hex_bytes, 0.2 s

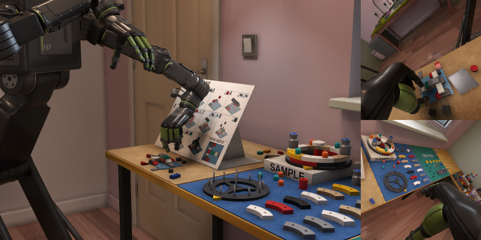R -132 69 1256, 0 100 0, 91 0 -42, 96, tips 15 -12 123, 21 106 124, 4 106 125, -13 107 122, -28 104 102. L -30 357 1506, 0 100 0, 75 0 66, 12, tips 15 -28 125, 15 -66 125, 7 -44 74, -10 -40 66, -22 -39 60. Base. Camera 416, 0 17 98, 100 1 0

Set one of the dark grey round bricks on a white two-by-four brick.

8047FC7FD8008008000008008008008008008008008008008008008008008008007D88547FA7FB808644E0F800800800800800800800800800800800800800800800800800800
